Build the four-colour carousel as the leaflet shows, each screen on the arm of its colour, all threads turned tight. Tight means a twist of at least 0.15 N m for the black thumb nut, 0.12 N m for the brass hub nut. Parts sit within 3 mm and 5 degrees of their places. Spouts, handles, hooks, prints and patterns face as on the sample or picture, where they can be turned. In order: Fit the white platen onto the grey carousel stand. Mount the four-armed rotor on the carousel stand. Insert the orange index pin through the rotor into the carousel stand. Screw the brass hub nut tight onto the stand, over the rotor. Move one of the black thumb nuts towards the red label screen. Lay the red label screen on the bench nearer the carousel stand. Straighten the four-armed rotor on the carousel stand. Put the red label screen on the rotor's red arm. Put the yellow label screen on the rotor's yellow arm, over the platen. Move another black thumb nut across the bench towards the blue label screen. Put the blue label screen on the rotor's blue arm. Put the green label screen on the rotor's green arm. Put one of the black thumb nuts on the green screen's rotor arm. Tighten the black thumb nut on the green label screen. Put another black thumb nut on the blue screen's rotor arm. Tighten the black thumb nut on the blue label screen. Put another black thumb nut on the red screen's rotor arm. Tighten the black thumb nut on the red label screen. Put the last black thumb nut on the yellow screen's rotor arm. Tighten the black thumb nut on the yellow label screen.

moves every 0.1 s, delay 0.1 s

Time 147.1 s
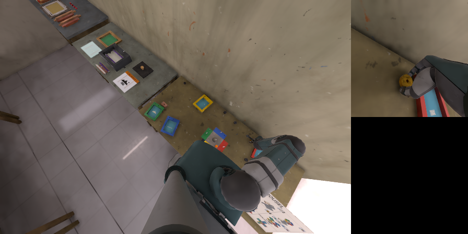C568 R675769298500600500589500545019t515523624i515570625m506544569e625633268

hold
R500498500m500500497
R498489500
R496477500m500500497
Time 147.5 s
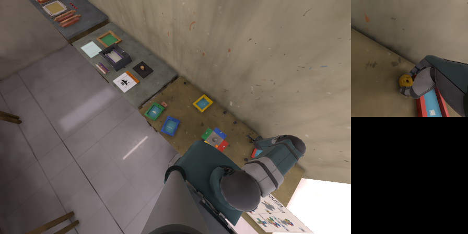C568 R675768298500600500589500545019t515523624i515570625m506544566e625633268

R489465500500499500500
R481457499
R477452499500498500500m500501499
R475450500500497500500
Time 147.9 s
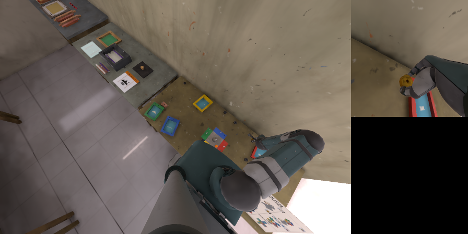C568 R669753298500600500589499546019t515523624i515570625m506544564e627617271

R472450500500497501500
R469452500500497501500
R464456500500496501500
R459461499500495501500
